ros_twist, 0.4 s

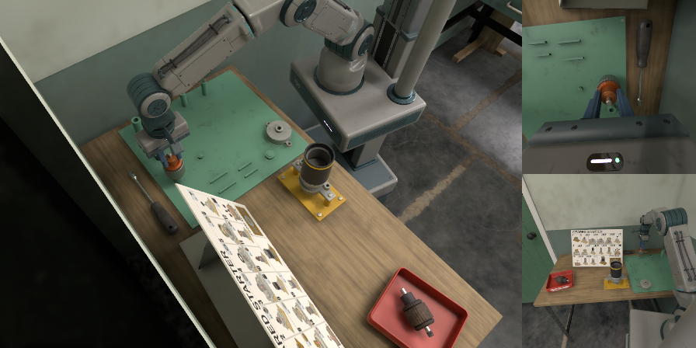R 659 142 110, -1 0 -100, 97 22 -1, 28. Camera 701 711 910, -24 -46 -86, -90 44 1

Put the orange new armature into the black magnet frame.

twist: {linear: {x: -0.024, y: 0.012, z: 0.157}, angular: {x: 0.00, y: 0.00, z: 0.00}}
gripper: {position: 0.001}
